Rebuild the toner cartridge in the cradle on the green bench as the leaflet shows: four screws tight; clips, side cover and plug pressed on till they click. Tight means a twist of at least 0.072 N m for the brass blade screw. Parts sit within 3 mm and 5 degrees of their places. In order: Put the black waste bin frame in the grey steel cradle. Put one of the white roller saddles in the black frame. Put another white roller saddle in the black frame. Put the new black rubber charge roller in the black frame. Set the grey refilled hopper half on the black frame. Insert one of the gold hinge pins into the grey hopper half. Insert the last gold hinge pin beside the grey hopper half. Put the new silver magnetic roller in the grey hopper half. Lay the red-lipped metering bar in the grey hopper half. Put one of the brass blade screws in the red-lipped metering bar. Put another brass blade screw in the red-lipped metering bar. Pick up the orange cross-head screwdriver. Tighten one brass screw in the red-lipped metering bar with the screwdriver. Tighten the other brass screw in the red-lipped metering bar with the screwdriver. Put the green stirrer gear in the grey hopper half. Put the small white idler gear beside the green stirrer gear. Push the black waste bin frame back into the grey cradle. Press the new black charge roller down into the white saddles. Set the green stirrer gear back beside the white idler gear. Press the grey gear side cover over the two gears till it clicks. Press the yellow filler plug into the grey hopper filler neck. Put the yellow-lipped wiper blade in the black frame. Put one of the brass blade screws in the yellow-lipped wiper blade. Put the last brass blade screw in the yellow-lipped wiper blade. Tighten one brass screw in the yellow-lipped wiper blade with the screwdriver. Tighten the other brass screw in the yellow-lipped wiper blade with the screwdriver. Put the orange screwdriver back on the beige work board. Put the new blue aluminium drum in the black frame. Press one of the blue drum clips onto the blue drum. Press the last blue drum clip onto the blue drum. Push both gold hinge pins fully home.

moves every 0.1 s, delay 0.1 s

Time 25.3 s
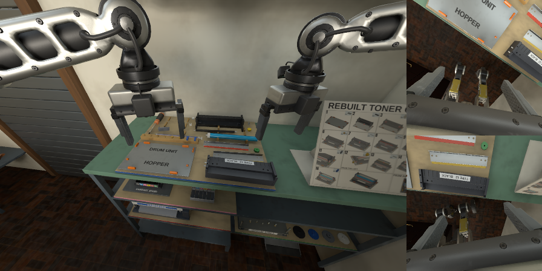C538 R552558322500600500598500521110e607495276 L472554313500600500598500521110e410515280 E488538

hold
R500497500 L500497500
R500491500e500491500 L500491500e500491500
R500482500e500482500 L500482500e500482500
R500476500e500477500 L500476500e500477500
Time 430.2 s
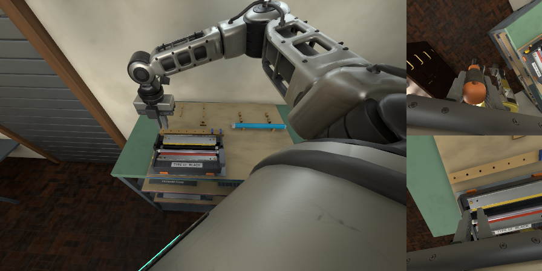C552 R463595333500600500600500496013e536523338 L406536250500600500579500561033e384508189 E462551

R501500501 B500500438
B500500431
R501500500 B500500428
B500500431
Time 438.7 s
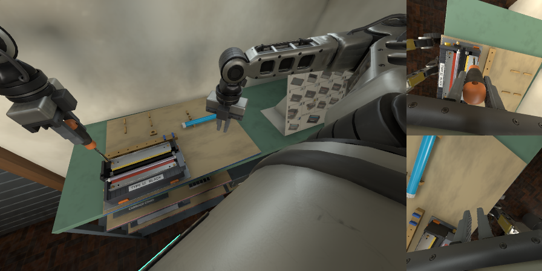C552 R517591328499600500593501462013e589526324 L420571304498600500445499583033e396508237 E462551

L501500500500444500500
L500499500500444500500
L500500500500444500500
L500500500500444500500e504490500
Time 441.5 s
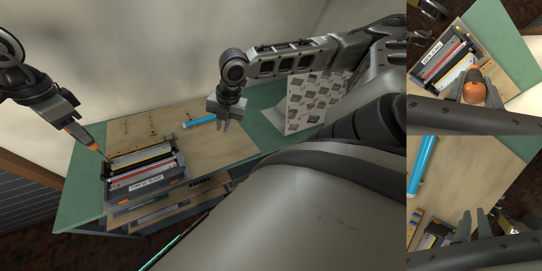C552 R517591328499600500593501462013e589526324 L420573304498600500430499571033e395509237 E462551

L499503500499562500500e497508499
L499503500499562500500
L499503500499562500500
L499503500499562500500e497507498
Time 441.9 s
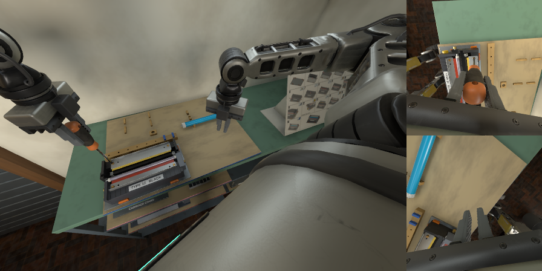C552 R517591328499600500593501463013e589526324 L420573304498600501512499599033e394512237 E462551

L499503500499561500500
L499503500499561500500
L499503500499562500500
L499503500499558500500e498506499
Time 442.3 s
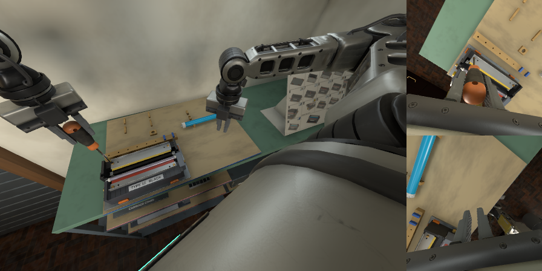C552 R517591328499600500593501463013e589526324 L420573305499600501585500553033e393514237 E462551

L499503500500537500500
L499503500500514500500
hold
hold
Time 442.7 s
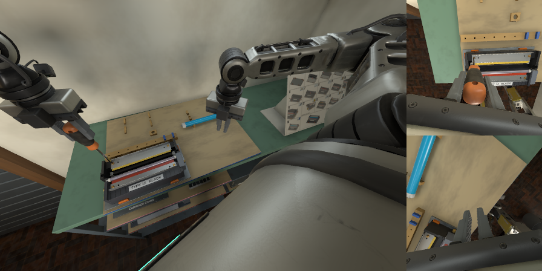C552 R517591328499600500593501462013e589526324 L420573305500600502599500512033e393515237 E462551

L499499499500495500500
L499495499500486500500
L500494499500467500500
L500496500500450501500e503491501
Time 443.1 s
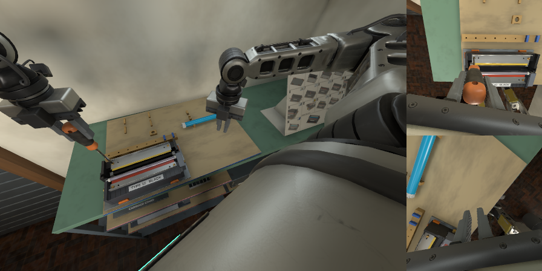C552 R517591328500600500593501462013e589526324 L420572304500600502596500527033e393514236 E462551

L500500500500443500500e503491501
L500500500500441500500
L500500499500441500500
L500499499500441500500
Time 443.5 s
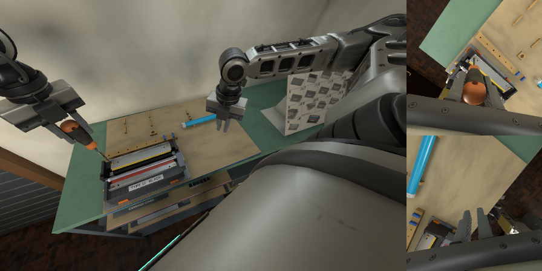C552 R517591328499600500593501463013e589526324 L420572304498600501544500590033e394511237 E462551

L500499500501441500500
L500500500501441500500e503491500
L501500500500441500500
L501500500500441500500
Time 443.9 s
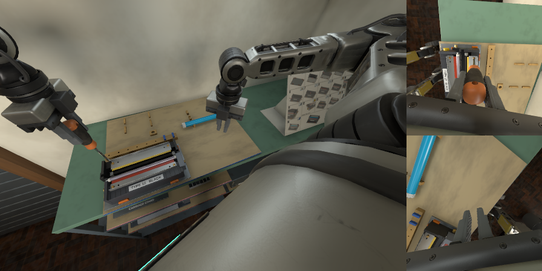C552 R517591328499600500593501463013e589526324 L420571304498600500460499592033e396508237 E462551

L501500500500441500500
L500499500501440500500e504491501
L500499500501440500500
L501500500500441500500
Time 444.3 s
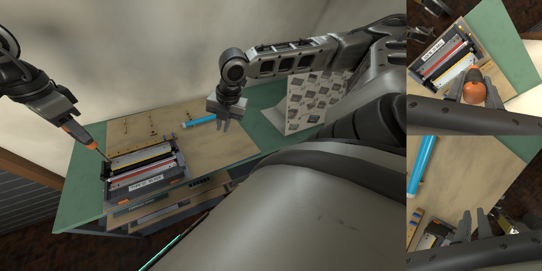C552 R517591328499600500593501463013e589526324 L420571304499600499404499527033e397504237 E462551

L501500500500441500500
L500500500500441500500e506489501
L500499500500441500500
L500499501500441500500
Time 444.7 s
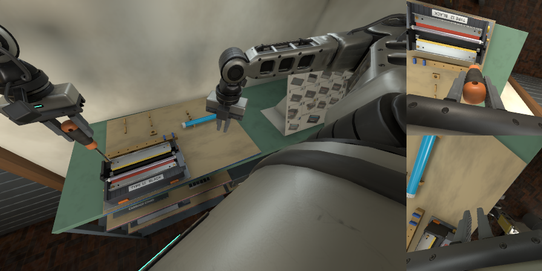C552 R517591328499600500593501462013e589526324 L420571304500600499417499444033e399500238 E462551

L500500501500441500500
L500500500500441500500
L500499501500441500500
L500500500500444500500e508487501
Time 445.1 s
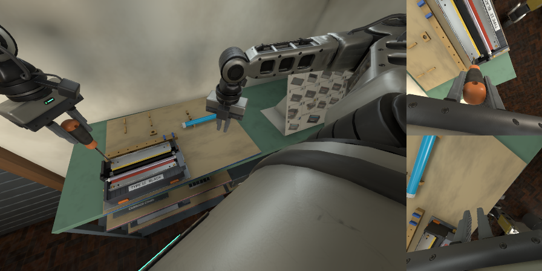C552 R517591328499600500593501463013e589526324 L420571304501600500489500401033e401497238 E462551

L499505500500465500500
L500508500500491500500
L500507500500523500500
L501504500499547500500
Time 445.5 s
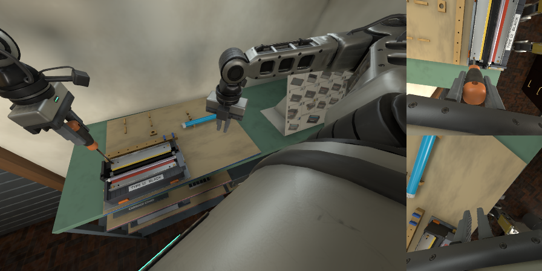C552 R517591328499600500593501462013e589526324 L420573305501600500526500403033e402496238 E462551

L500504499499559500500
L500504499500561500500
L500504499500562499500
L500504499499562500500e495510500
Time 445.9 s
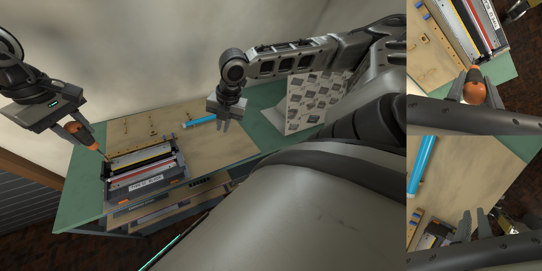C552 R517591328499600500593501463013e589526324 L420573305500600499445499416033e399501238 E462551

L500504499499562500500e496509500
L499504499499562499500e495510499
L499504499499562499500
L499504499499561499500
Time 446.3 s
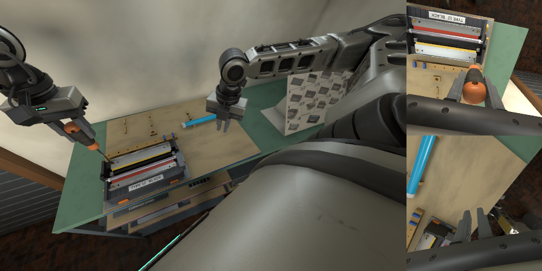C552 R517591328499600500593501463013e589526324 L420573304499600499400499491033e398504238 E462551

L499504499500561500500
L499504499500562500500
L499504499499562500500
L499504499499562500500e497507499
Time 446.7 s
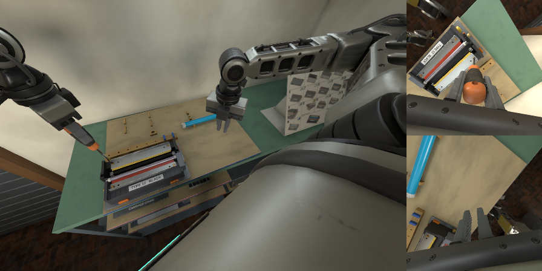C552 R517591328499600500593501463013e589526324 L420573304498600500430499572033e396508238 E462551

L499504499499562500500e497506498
L499504500499562500500e497508499
L499504500499562500500e497509500
L499504500499562500500e497509500
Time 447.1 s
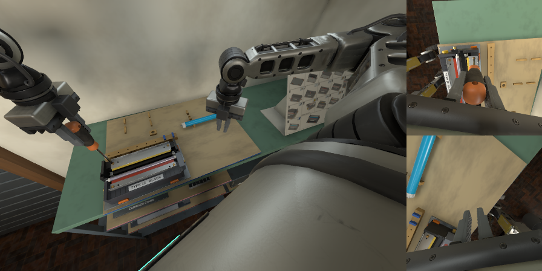C552 R517591328499600500593501463013e589526324 L420573304498600501513499599033e394511237 E462551

L499504500499561500500e497509499
L499504500499561500500e497509499
L499504500499562500500e497509499
L499504500499558500500e498506499
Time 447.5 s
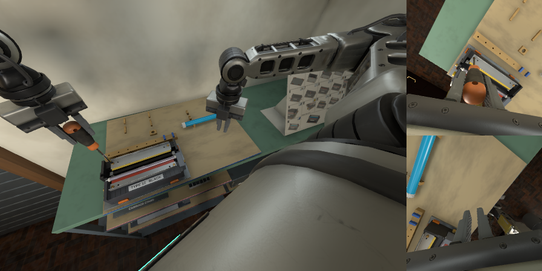C552 R517591328499600500593501463013e589526324 L420573305499600502585500553033e393514237 E462551

L499504500499537500500
hold
L499504499500503500500
hold
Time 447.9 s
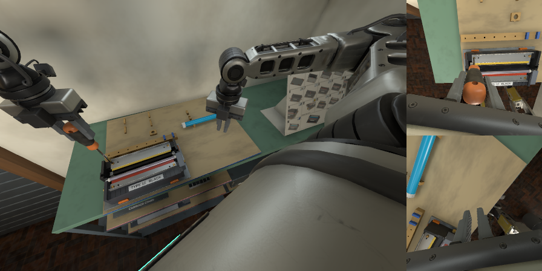C552 R517591328499600500593501462013e589526324 L420573305500600501599500512033e393514237 E462551

hold
L499499500499494500500
L499495500499485500500
L500495500500468500500
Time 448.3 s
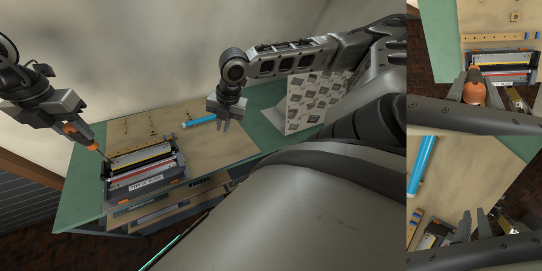C552 R517591328499600500593501463013e589526324 L420573304500600501598500518033e393514236 E462551

L500497499500451500500
L500499499500443500500
L500499500500441500500
L500500500500441500500e503491501
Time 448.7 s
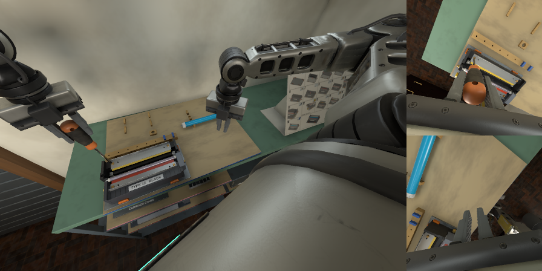C552 R517591328499600500593501463013e589526324 L420571304499600501563500578033e394512237 E462551

L500500499500441500500
L500499499501441500500
L501500500501440500500
L500500500500440500500e504491501
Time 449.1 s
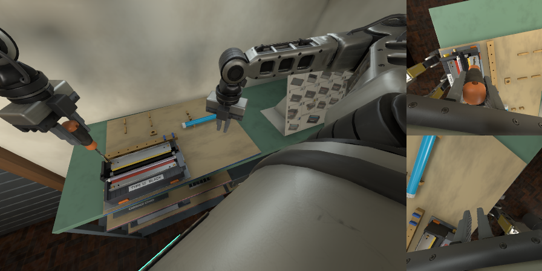C552 R517591328499600500593501462013e589526324 L420572304499600500481499598033e395509237 E462551

L501500500500441500500
L501500500500441500500
L501500500500441500500
L500499500500441500500
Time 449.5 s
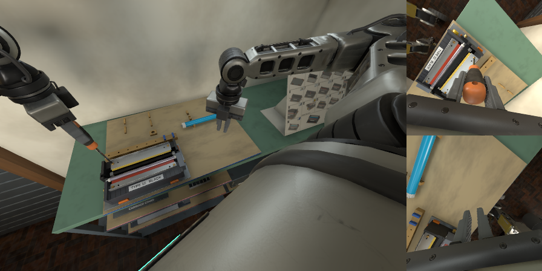C552 R517591328499600500593501463013e589526324 L420572304499600499412500548033e397505237 E462551

L500499500500441500500e505489501
L500500500500441500500
L501500500500441500500
L500500501500440500500
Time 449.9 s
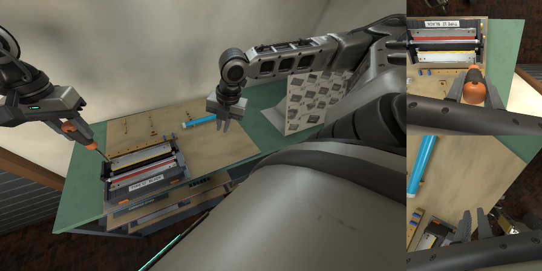C552 R517591328499600500593501462013e589526324 L420572304500600499407500464033e398502238 E462551

L500500501500440501500
L500499501500441500500e508487501
L500499500500441500500
L499499500500441500500
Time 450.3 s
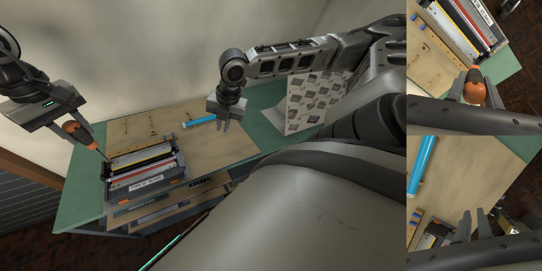C552 R517591328500600500593501462013e589526324 L420572304501600499468500405033e401497238 E462551

L500501500500445500500
L500505500500465500500
L500508500500491500500
L500506500500523500500
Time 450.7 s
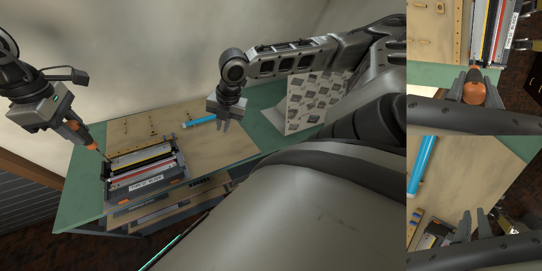C552 R517591328499600500593501463013e589526324 L420573304501600500531500405033e403495238 E462551

L500505499500548500500
L500504499499559500500
L500504499499561500500
L500504499499561500500e494511499
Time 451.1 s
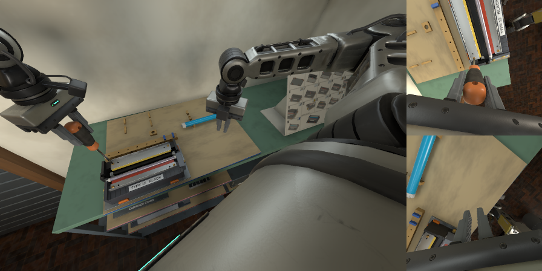C552 R517591328499600500593501463013e589526324 L420573305500600499465499406033e400499238 E462551

L499504499499562499500e495510500
L499504499499562499500
L500504499499562500500
L500504499500562500500
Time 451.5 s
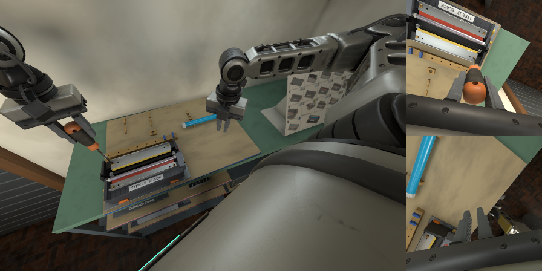C552 R517591328499600500593501463013e589526324 L420573304499600499405499469033e398503238 E462551

L499504499500562499500
L498504499499561499500
L499504499499561500500e496509499
L499504499499562500500e497507499
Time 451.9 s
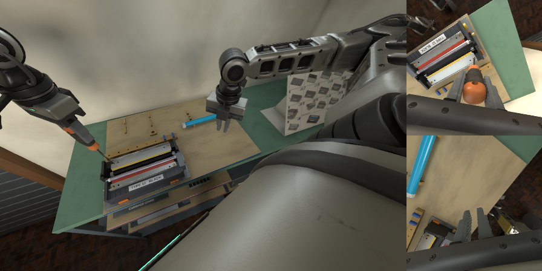C552 R517591328499600500593501462013e589526324 L420573304498600499416499554033e396507238 E462551

L499504499499562500500e497507499
L499504499499562500500e496509499
L499504500499562500500e496510499
L499504500499562500500e497509500
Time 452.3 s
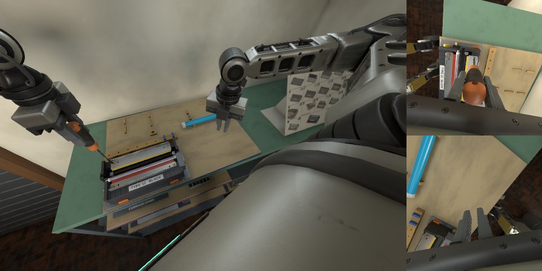C552 R517591328499600500593501463013e589526324 L420573304498600501490499600033e395510237 E462551

L499504500499561500500e497509499
L499504500499561500500e497508499
L499504500499562500500e497508499
L499504500499562499500e497509499
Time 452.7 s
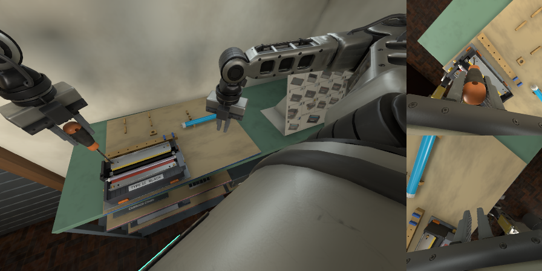C552 R517591328499600500593501463013e589526324 L420573304498600501571500570033e394513237 E462551

L499504500499558500500e498507499
L499504500499537500500
L499504500500514500500
L499504500500503500500
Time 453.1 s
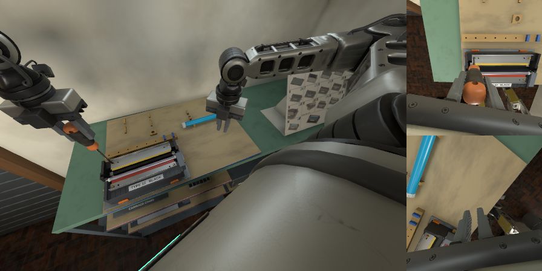C552 R517591328499600500593501463013e589526324 L420573305500600501599500512033e393514237 E462551

hold
hold
L499500500500494500500
L499496499500485500500
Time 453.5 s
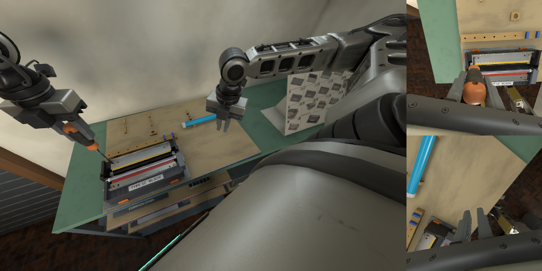C552 R517591328499600500593501463013e589526324 L420573305500600502599500512033e393514237 E462551

L499495499500467500500
L500496499500451500500
L501499500500443500500
L500500500500441500500e503492501
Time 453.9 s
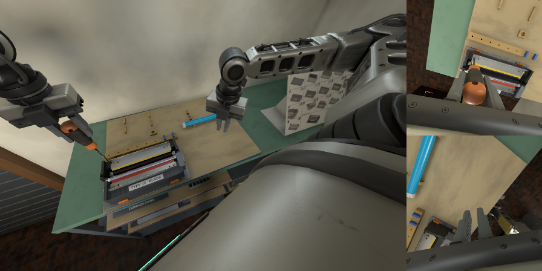C552 R517591328499600500593501463013e589526324 L420572304499600501578500562033e394512237 E462551

L500500500500441500500
L500499499500441500500
L500500499500441500500
L500500500501441500500e503491501
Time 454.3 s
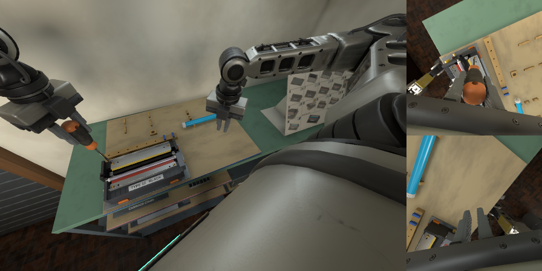C552 R517591328499600500593501462013e589526324 L420572304498600500502500600033e395509237 E462551

L501500500501441500500
L501499500500440500500
L501500500500440500500
L500500500500441500500e505490501
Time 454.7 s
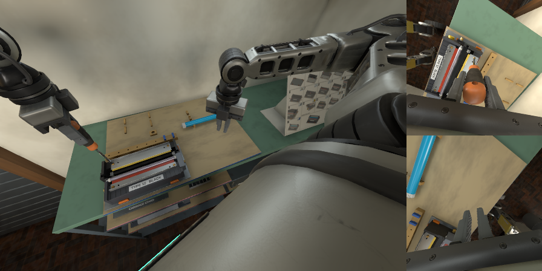C552 R517591328499600500593501462013e589526324 L420572304499600499424500566033e396506237 E462551

L500500500500441500500
L501499500500441500500
L501500500500441500500
L500500501500441501500
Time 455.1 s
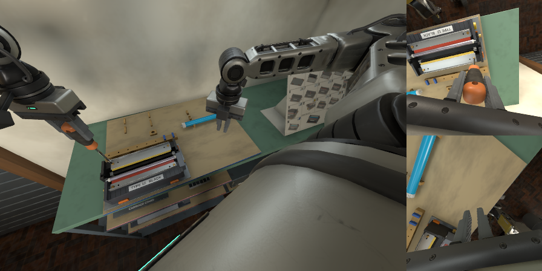C552 R517591328499600500593501463013e589526324 L420572304500600499401500485033e398502238 E462551

L500499501500441501500e506489501
L500499500500441500500
L500499500500441500500
L500500500500440500500e508488500
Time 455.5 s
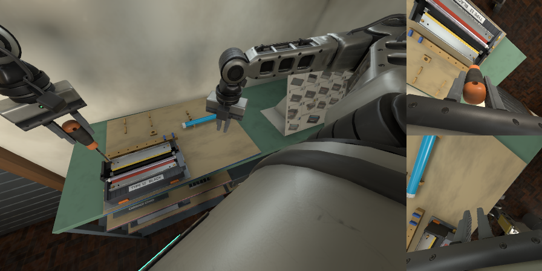C552 R517591328499600500593501462013e589526324 L420572304501600499448499414033e400498238 E462551

L500500501500440500500
L500500501500445500500
L500504500500465500500
L500508500500491500500
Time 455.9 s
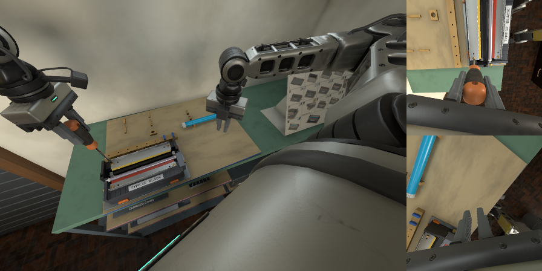C552 R517591328499600500593501463013e589526324 L420572304501600500527499404033e403494238 E462551

L500507499500523500500
L500505499500548500500
L500505499499559500500
L500505499499561500500e494512501
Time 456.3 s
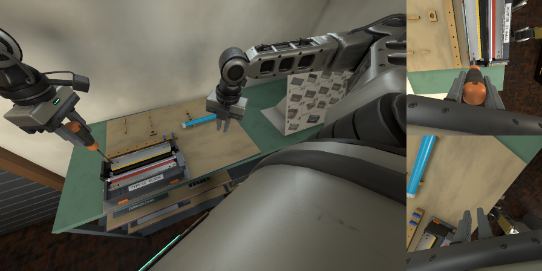C552 R517591328499600500593501463013e589526324 L420573304501600500487500401033e401498238 E462551

L500505499500562500500e494511501
L499505499500562499500e493512500
L499505499499562499500
L500505499499562500500
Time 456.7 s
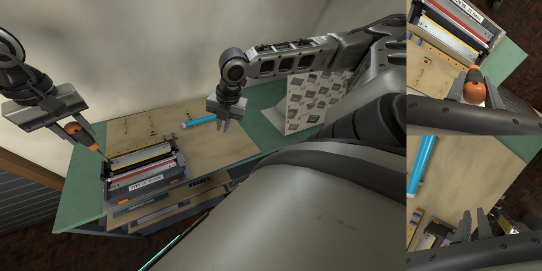C552 R517591328499600500593501462013e589526324 L420573304500600499415499448033e399502238 E462551

L500505499500562500500
L499505499499562499500
L499505499499562499500
L499505499499562499500e496508499
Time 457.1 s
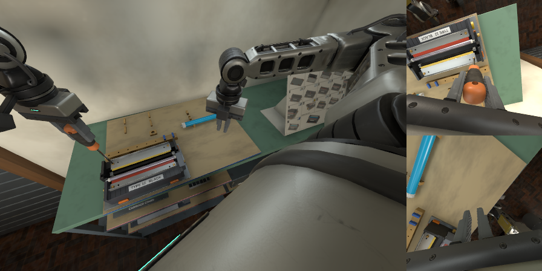C552 R517591328499600500593501462013e589526324 L420573304498600499406499534033e397506238 E462551

L499505499499562499500
L499505499499561500500
L499505499499561500500
L499505500499562499500
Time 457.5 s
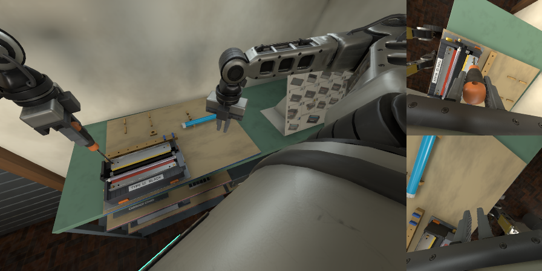C552 R517591328499600500593501462013e589526324 L420573304498600500468499595033e395509237 E462551

L499505500499562500500e497508499
L500505500499562500500e498507500
L499505500499562500500e497508499
L499505500499562500500e497509499
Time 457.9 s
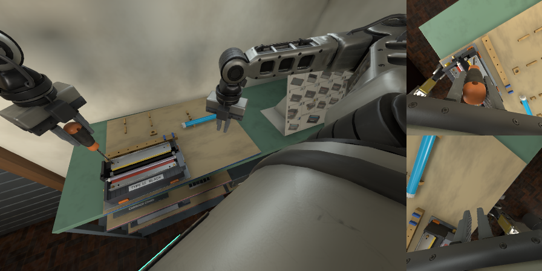C552 R517591328499600500593501463013e589526324 L420573304498600501554500584033e394512237 E462551

L499505500499562499500e497509499
L499505500499558500500
L500505499499537500500
hold
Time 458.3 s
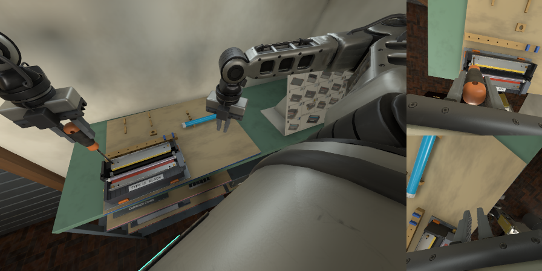C552 R517591328499600500593501463013e589526324 L420573305500600502599500517033e393514237 E462551

hold
hold
L499505499499495500500
L499504499499490500500
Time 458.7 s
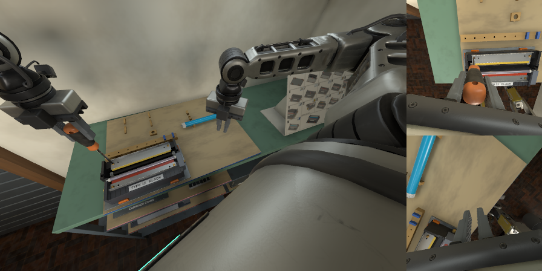C552 R517591328499600500593501462013e589526324 L420573305500600502599500513033e393514237 E462551

L499500499499492500500
L499496499499493500500
L500496499500475500500
L500497499500454500500
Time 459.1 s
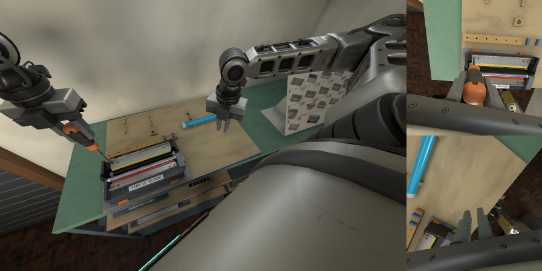C552 R517591328499600500593501462013e589526324 L420573304500600501596500528033e393513236 E462551

L500499500500444500500e503491501
L500499500500441500500
L500499499500441500500
L500500499501441500500
